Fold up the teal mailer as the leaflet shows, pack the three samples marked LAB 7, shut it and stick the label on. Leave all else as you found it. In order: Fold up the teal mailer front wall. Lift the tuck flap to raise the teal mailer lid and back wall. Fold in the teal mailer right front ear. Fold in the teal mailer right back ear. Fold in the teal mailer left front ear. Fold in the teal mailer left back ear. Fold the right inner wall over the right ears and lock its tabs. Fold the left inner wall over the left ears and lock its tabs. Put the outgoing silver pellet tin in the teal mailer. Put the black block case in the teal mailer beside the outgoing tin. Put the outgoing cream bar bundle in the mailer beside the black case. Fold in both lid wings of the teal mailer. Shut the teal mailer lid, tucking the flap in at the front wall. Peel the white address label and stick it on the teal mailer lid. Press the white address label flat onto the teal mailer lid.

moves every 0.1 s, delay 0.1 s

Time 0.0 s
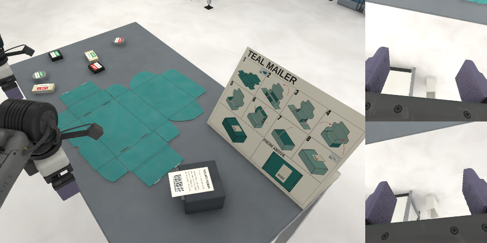C547 R433632334500600500560500420094e411597256 L361648425500600500560500420094e289612462

hold
R500498500 L500498500
R500494500e500494500 L500494500e500494500
R500489500e500488500 L500489500e500488500
R500483500e500482500 L500483500e500483500
R500479500e500480500 L500479501e500480500
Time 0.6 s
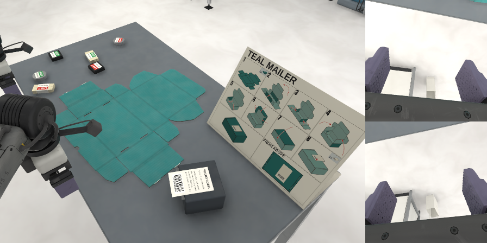C547 R433629333500600500560500420094e411594256 L361644425500600500560500420094e289610463

R500474500e500478501 L500474500e500477500
R500475500e500478501 L500475500e500477500
R500478500e500479500 L500478500e500478500
R500480500e500479500 L500480500e500479500
R500479500e500479500 L500479500e500479500
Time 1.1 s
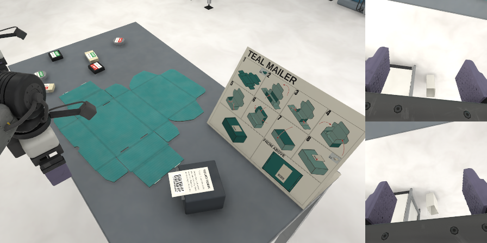C547 R433616333500600500560500420094e411583256 L361632425500600500560500420094e289598463

R500478500e500479500 L500479500e500479500
R500480500e500479500 L500480500e500480500
R500480500e500479500 L500480500e500480500
R500481500e500480500 L500481500e500480500
R500480500e500480500 L500479500e500480500
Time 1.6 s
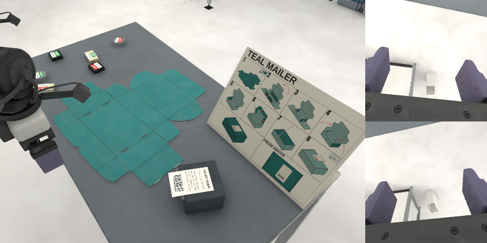C547 R433605333500600500560500420094e411571256 L361621425500600500560500420094e289587463

R500481500e500481500 L500481500e500481500
R500480500e500481500 L500481500e500481500
R500480500e500481500 L500481500e500481500
R500481500e500481500 L500480500e500481500
R500482500e500481500 L500482500e500481500
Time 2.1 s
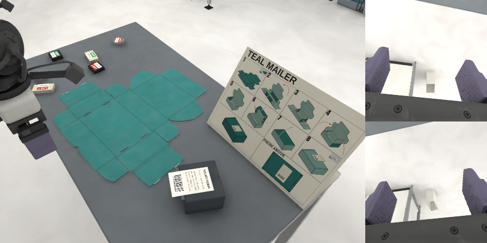C547 R433594333500600500560500420094e411561256 L361610425500600500560500420094e289576463

R500482500e500481500 L500482500e500481500
R500482500e500481500 L500482500e500481500
R500482500e500481500 L500482500e500481500
R500485500e500483500 L500485500e500483500
R500490500e500487500 L500490500e499487500
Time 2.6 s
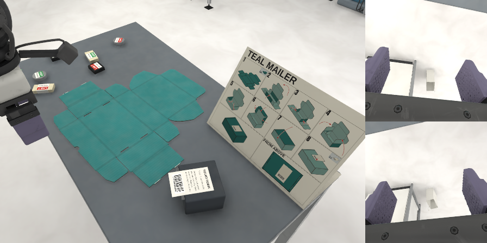C547 R433585333500600500560500420094e411551256 L361600425500600500560500420094e289566463

hold
hold
hold
hold
hold
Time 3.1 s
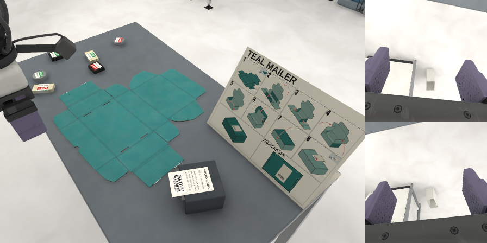C547 R433583333500600500560500420094e411548256 L361599425500600500560500420094e289563463

L500499500
B504500496
B512500489
B521500481
B530501474
B538502467
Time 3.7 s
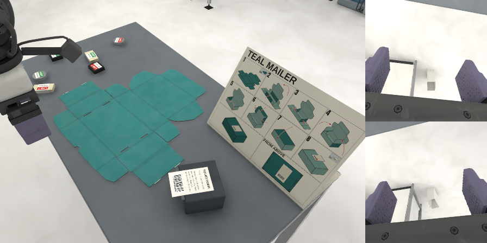C547 R437583332500600500558500418094e412548254 L367599425500600500558500418094e297563465

B545502461
B551504456
B557507450
B562509446
B566512443
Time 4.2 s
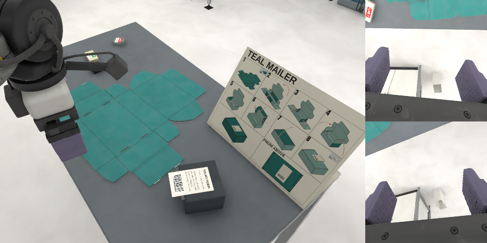C547 R455583323500600500545500411094e420548251 L401599426500600500545500411094e337563476

B568516441
B568519441
B567522440
B565524440
B561526442
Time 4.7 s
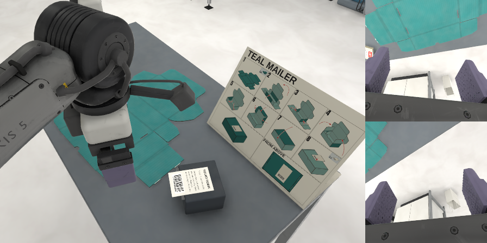C547 R478583313500600500524500403094e427548250 L447599425500600500524500403094e395563488

B556528446
B551528450
B545526455
B538524460
B532521466
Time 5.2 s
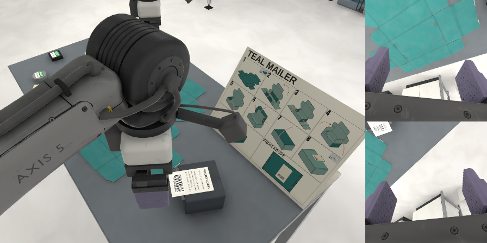C547 R491583305500600500505500400094e428548253 L483599421500600500505500400094e444563493

B524518473
B517514481
B510508488
hold
hold
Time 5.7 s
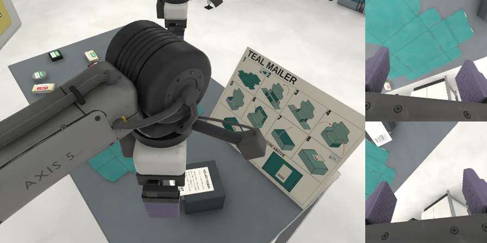C547 R495583302500600500496500400094e428548256 L497599419500600500496500400094e465563493

hold
hold
hold
hold
R490513513500493500500 L503515511500503500500
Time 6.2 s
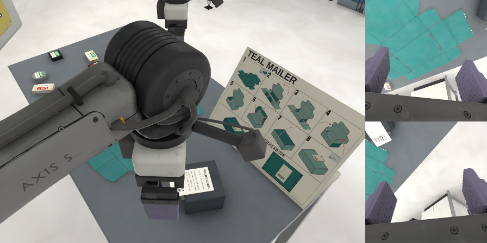C547 R494583302500600500496500400094e427548256 L497599418500600500496500400094e465563493

R480526527500486500500 L506531522500507500500
R474533534500481500500 L506541530500510501500
R474532534500479500500 L507541530499511500500
R474533534500477499500 L508541530499512500500
R473534536500475500500 L507542531500513500500
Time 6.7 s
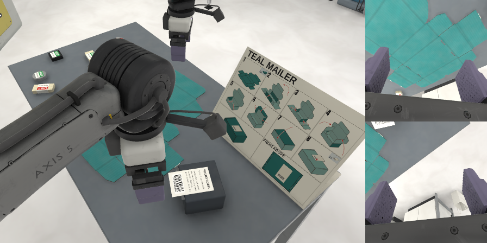C547 R485595315500600500521499402094e428552256 L500614429500600499483499402094e460570501

R473534535500473500500e510512507 L508542531500514500500
R475533535500472500500e513512510 L508542530499515500500e487511513
R475533534500471500500e515514512 L507542529499515500500
R474533535500470500500 L508542530500515500500
R474533534500470500500 L507543529500514500500
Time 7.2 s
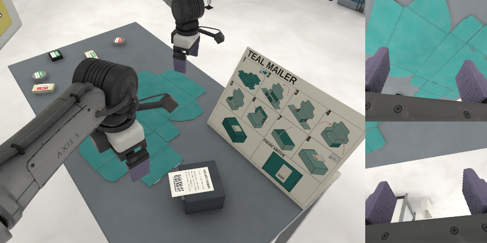C547 R471613334501600500566499424094e434560261 L504636445499600498458498409094e453577508

R474533534500470499500 L507542529499514500500
R474534535500469499500 L507543529499513500500
R474534535500469500500 L507543528500513500500
R475534534500470500500 L507544525500512499500e498513495
R475534534500470500500 L507544524500510499500
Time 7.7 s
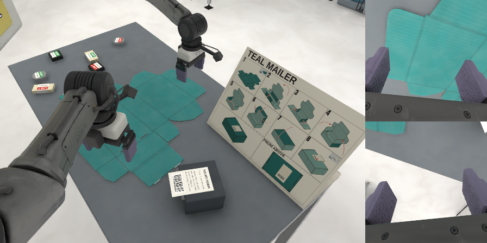C547 R457632352502600500596498472094e444571272 L508660461497600498436497423094e449586509

R474534534500470500500e519522534 L505542520500507500500
R475534533500471500500e517522537 L503537514
R475534533500472499500e514525538 L502522506
R475535533500473499500e512525540
R475536534500475500500 L500500500500500499500
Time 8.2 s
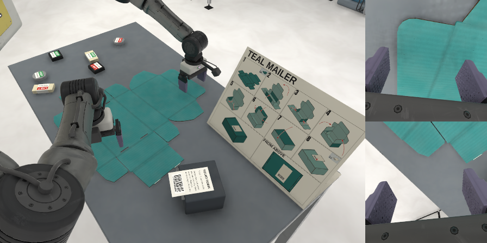C547 R443650370503600501596497526094e454584291 L510679470497600498428496430094e448593504

R476536533500477500500
R476537531500478500500
R477538529500480500500
R481537525501487500500
R486534519501493500500
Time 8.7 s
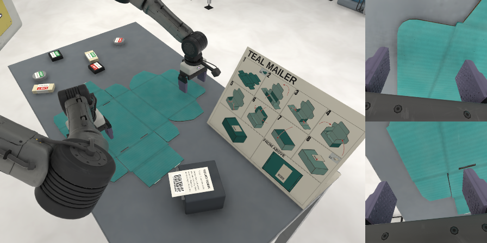C547 R431670387502600502576497564094e456598314 L510680470498600498428497431094e448593504

R492521510500497500500 L500500500
hold
hold
hold
hold
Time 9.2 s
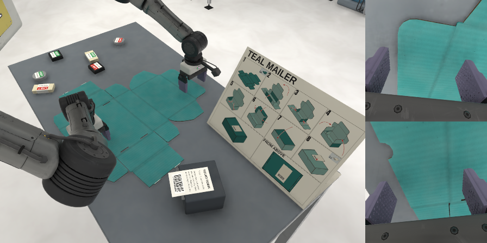C547 R427680393502600502572497569094e454605320 L510679470498600498428497431094e448593504

hold
R501510499 L500510500
R501519499 L499519500
R499520499 L498520500
R499514500500500500494 L500514500501501499494
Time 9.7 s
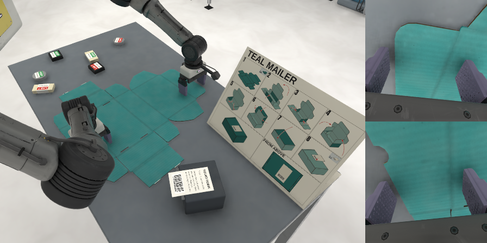C547 R427685392502600502572497569094e453606321 L510685470498600498428497430094e448596503

R500508500499500501500 L501508500
R500508501
R500509501 L499508499
R500509500499499501494
L498508498
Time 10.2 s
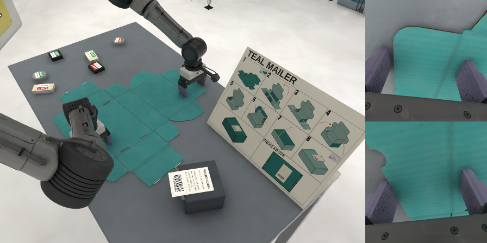C547 R427685393502600502572497569089e452607321 L510686470498600498428497431094e448597501

R499509500499499501494
L499508499501500499494
hold
L500508500501499499494
hold
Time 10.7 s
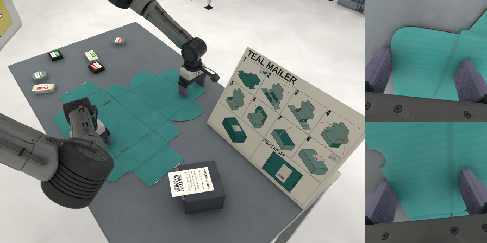C547 R427686393502600502572497569089e452608321 L510686470498600498428497431088e448597502

hold
L499508500501500499494
hold
L498508500501500499494
L498508499
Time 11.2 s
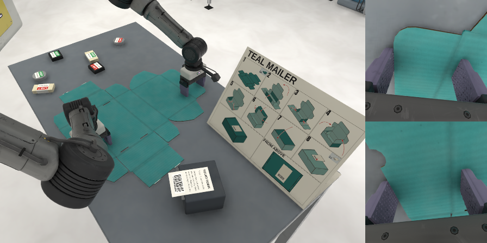C547 R427686393502600502572497569089e452608321 L510686470498600498428497431083e448597501

hold
R500508500499499501505 L498508499502500499495
L498507499
R500507500498499502500 L498507499502500498500
R500506500 L498506499503500497500
R500504500495499506500 L497504499506500495500
R500501501490499511500 L497501498510500490500
R501499501486500514500 L496499498513500487500
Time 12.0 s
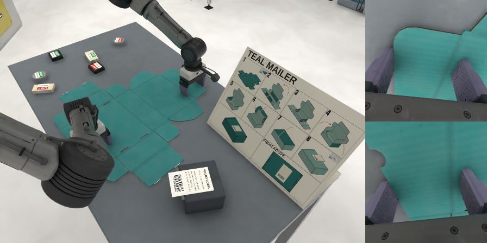C547 R427685393500600500572500569089e452607322 L510685470501600501428501431082e448596502

R502498502485499515500 L495498497513500487500
R503498503485499515500e505495525 L495498496513500487500
R504498503485499515500 L494498496513501487505
R504499504485499515505 L493499495513501487500
R505500505485499514500 L493500494513501487505
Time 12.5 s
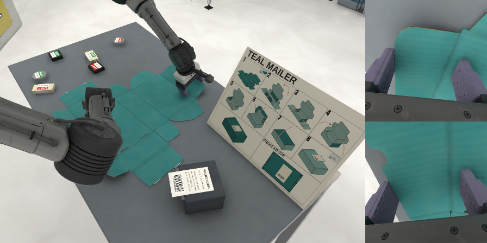C547 R428681393475594477568534565087e456604332 L510681469523594523432533434081e447594505

R505500505486499514505 L492500494513501487500e503505493
R506502505487500514505 L491501493513501487505
R505503505490500510505 L491502493513501488505
R503506503495499505505 L491503493512500488505
R501508501502499498505 L490504493512500489505
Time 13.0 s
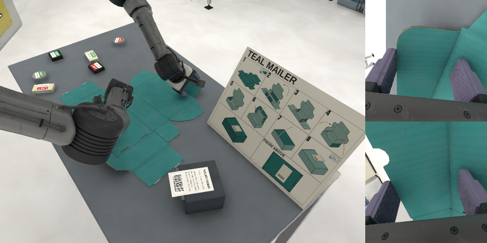C547 R430677395454577456556564553082e455605343 L508678468545578544444563446076e448596503

R498510498509499491500 L490505492512500489505
R496510496513500486512 L492507494506501494505
R496510496514500485500 L496510498496501505505
R496510496514500486500 L499512501489501513500
R497510497514500486500e501497482 L499513502486501515500
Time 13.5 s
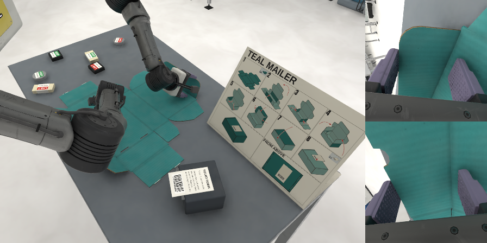C547 R428679394467589468564546561082e456604336 L507677466555564554454577455071e448600499

R498508498511500490500 L499513502486500515523
L500512502486500515500
R501504500501500499500 L499512501486501515500
L499512501486501514500
L497511499489500511500
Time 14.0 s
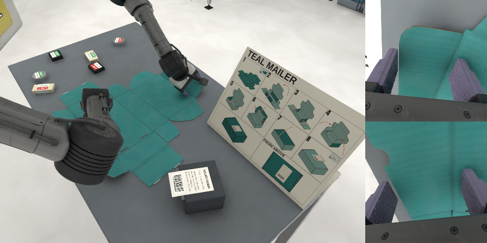C547 R427681393480596481569528567091e456603330 L510679469536586536438551440077e447595504

R500503500 L494510496494500507500
hold
hold
R499500499508500491500
R499497498517500482500
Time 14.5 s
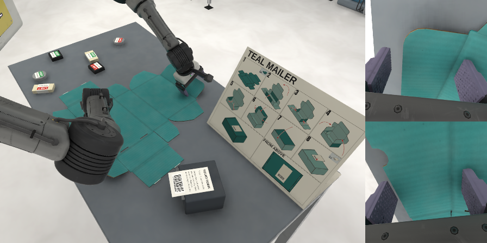C547 R427681393480596481569527567092e456603330 L511680470528592527434539436090e447594505

R497495497520500479500
R498493498521500479491
R498493499522500478500
R499492499523500477476
R501487502519500481500
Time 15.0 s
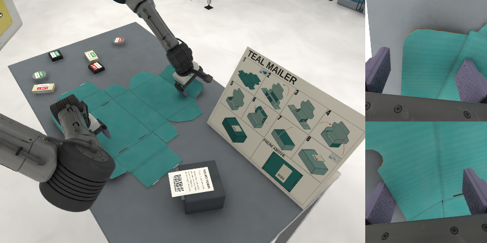C547 R428678393517597516570476567094e453605316 L510680470527593526433538436092e447594505

R505482506513500487500
R510481510506500493500
R511484511501500498500
R512488511495500505500
R513492511489500511500
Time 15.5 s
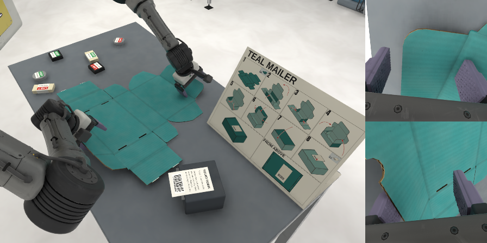C547 R430670396536587535563450560070e450606310 L510680470527593526433538436092e447594505

R515496514486499513500
R516499515485499514500
R516501515486500515500
R516503514486500514500
R515504515488500512500
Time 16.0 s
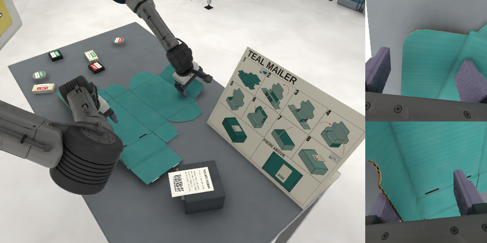C547 R437668402514598513571481568071e459597324 L510680470527593526433538436092e447594505

R515505515491500509500
R515506514
R514507514
R513509513
R511509511
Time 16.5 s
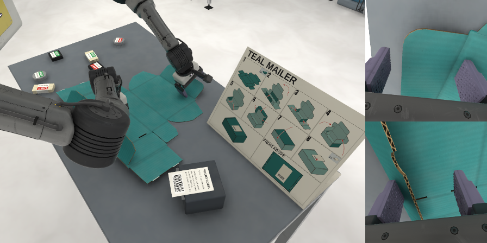C547 R445671409500600500572500569071e460595335 L510680470527593526433538436092e447594505

R501501501
R491492491
R485490486e504493489
R482493483
R481497482
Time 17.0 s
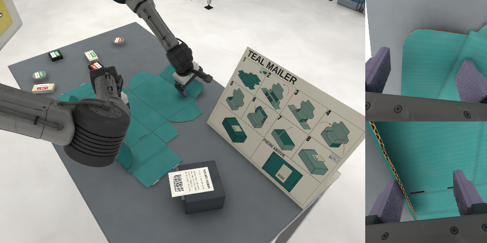C547 R444670409501600500572499569070e461595334 L510680470527593526433538436092e447594505

R480501481
R479505481
R480508481
R487506488
R494503495
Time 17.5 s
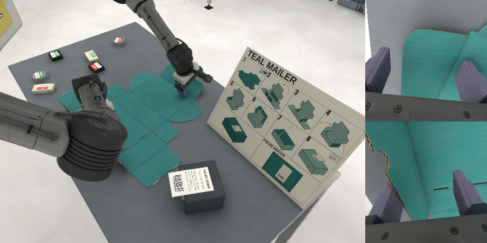C547 R434671399501600501572499569070e460596327 L510680470527593526433538436092e447594505

hold
hold
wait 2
R497501498
hold
hold
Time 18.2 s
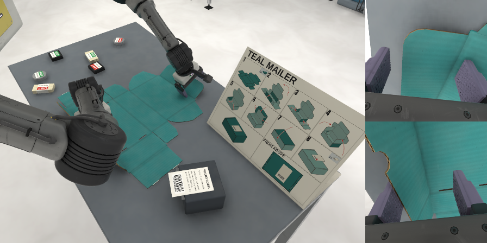C547 R433672398501600500572499569070e459597326 L510680470527593526433538436092e447594505

hold
R500481498
R505463496500502500500
R518461490500508500500
R530472484499514501500
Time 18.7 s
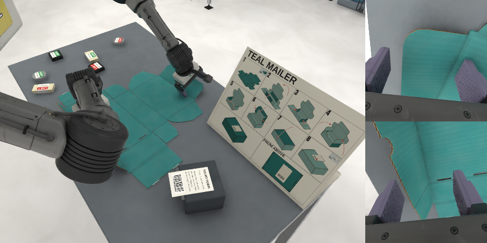C547 R435662397501600501574499568070e461593324 L510680470527593526433538436092e447594505

R539489480500518501500
R544505478500520500500
R546514477500522500500
R545517477500523500500e494501480
R544521478500522500500e494503485
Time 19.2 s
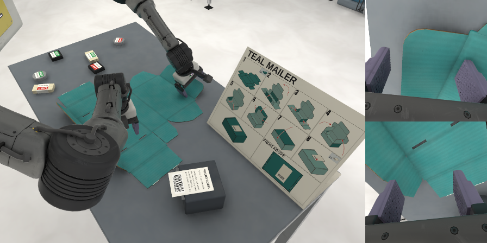C547 R457660387500600500593500537070e461587310 L510680470527593526433538436092e447594505

R542524479500521500500e494507490
R538530480500520500500
R533535482500517499500
R522538488500512499500
R511538494500507500500
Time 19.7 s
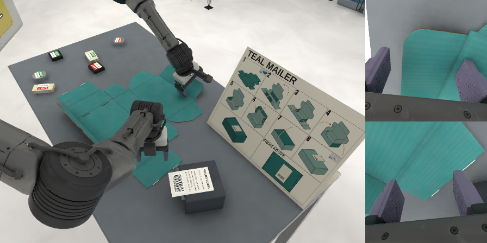C547 R478676376500600500600500502070e457592306 L510680470527593526433537436092e447594505

R503530498
R499520498
R498510499
hold
hold
L495507497492500508500
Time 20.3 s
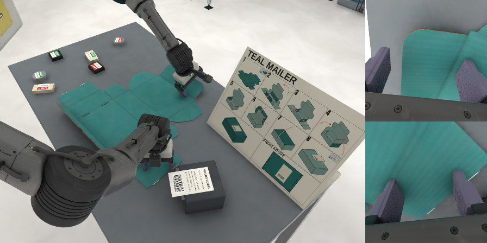C547 R481685376500600500600500498070e455599309 L510680470527593526433538436092e447594505

L495507496483501518500
L494501495475501526500e499507496
L497490497471500530491e499513491
L496487498470500531500e506513481
L495487496471500529476
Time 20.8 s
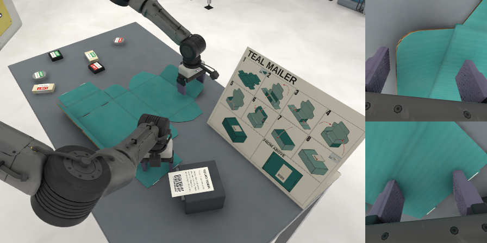C547 R481685376500600500600500498070e455599309 L509680468492600494428490431094e447597503

L495480494477500522500
L495472494484500515468
L492459493492500508500
L487448488
L480441483500500501500e485476539
